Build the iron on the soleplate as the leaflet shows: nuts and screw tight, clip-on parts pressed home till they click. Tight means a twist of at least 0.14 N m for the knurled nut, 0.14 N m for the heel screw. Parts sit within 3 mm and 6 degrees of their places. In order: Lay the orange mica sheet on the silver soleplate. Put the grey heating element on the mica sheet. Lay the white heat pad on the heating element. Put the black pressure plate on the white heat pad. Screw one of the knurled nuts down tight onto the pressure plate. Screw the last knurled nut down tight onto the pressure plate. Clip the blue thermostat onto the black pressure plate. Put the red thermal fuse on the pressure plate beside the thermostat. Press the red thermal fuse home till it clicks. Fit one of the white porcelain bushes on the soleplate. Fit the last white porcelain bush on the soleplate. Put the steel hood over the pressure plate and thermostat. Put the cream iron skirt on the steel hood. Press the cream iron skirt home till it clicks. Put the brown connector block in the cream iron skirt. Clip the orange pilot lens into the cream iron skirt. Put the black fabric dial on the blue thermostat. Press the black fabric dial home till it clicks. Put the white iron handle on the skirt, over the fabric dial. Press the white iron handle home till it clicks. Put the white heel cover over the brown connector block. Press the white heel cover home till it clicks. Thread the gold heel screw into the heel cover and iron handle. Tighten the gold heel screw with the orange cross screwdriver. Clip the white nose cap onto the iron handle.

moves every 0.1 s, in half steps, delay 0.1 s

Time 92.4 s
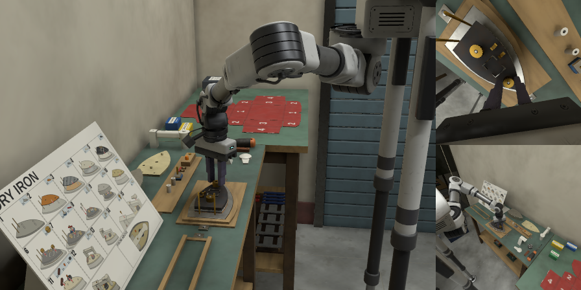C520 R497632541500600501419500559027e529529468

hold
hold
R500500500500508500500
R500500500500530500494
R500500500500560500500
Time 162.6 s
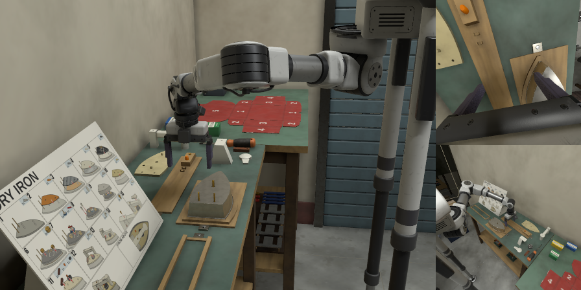C520 R476627560501600500598499482105e514539480

R437506594
R437508594
R437508592
R437508592
R438506590
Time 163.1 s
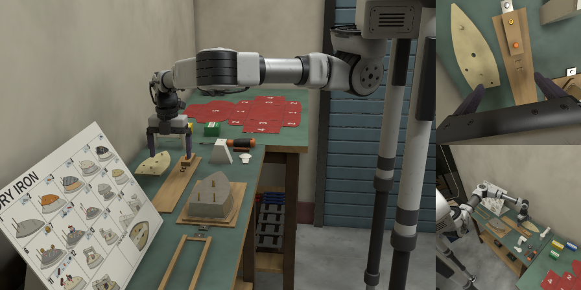C520 R460629584501600499598499482105e500545504

R442508585
R453516569
R464524551
R478526526
R492522510502502502500
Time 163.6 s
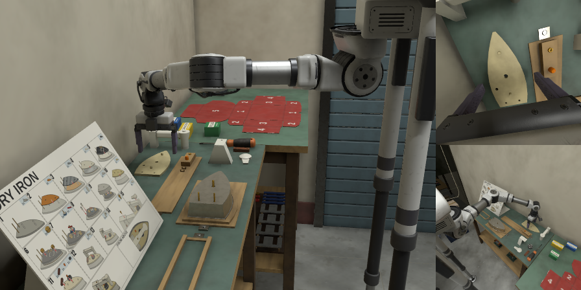C520 R448633602501600499598499481105e494552527

R498514500
hold
hold
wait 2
R500516500
R498534500
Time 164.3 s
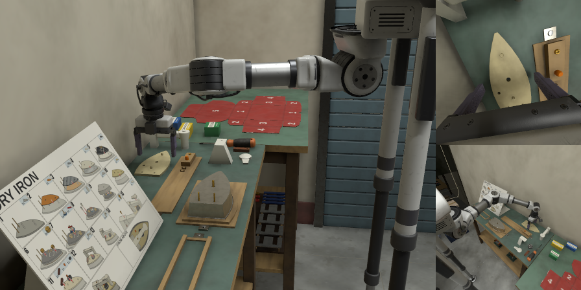C520 R447635602500600500598500481105e494554528

R500538500498498500500
R500528498
R500512500
hold
hold
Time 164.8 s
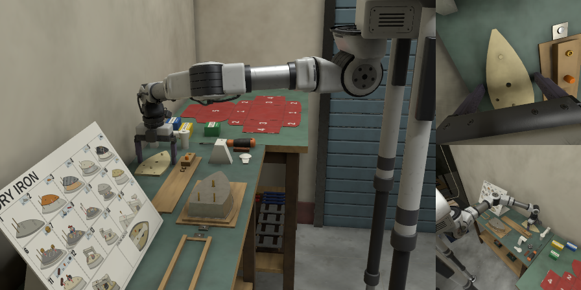C520 R447642602500600499598500482105e494557530

R500500500500500500476
hold
hold
R500502500
hold
hold
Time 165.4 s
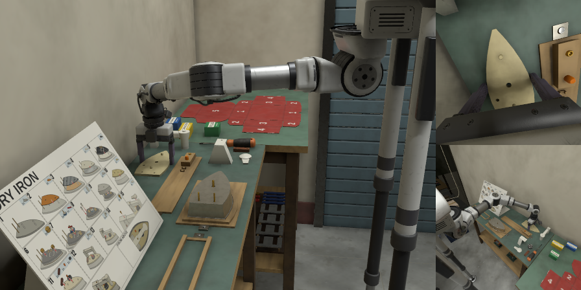C520 R447642602500600500598500481091e494557530

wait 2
R503480495
R509460484
R527452457
R547458431
R558466415
R562472410
